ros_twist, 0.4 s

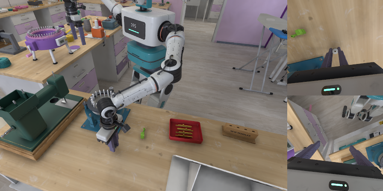R 375 -332 303, 0 0 -100, 0 100 0, 128. L 581 378 38, 0 0 -100, 90 43 0, 22. Base. Camera 744 759 685, -52 -57 -64, -75 66 2

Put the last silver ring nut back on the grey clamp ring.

right_twist: {linear: {x: 0.000, y: 0.000, z: 0.000}, angular: {x: 0.00, y: 0.00, z: 0.00}}
right_gripper: {position: 0.128}
left_twist: {linear: {x: -0.001, y: -0.045, z: 0.211}, angular: {x: -0.01, y: 0.00, z: 0.57}}
left_gripper: {position: 0.000}
cmd_vel: {linear: {x: 0.000, y: 0.000}, angular: {z: 0.000}}
